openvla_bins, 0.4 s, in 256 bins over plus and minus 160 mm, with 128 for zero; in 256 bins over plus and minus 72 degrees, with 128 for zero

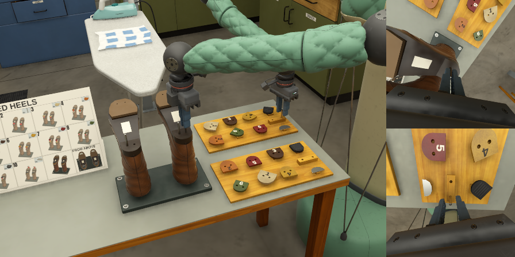R 357 -71 1523, 6 82 57, -53 -45 72, 26. L -23 -18 1140, 7 82 57, 54 45 -71, 5. Base. Camera 886, -7 -82 -57

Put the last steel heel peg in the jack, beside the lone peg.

128 128 128 128 128 128 0 128 128 128 128 128 128 0 128 128 128
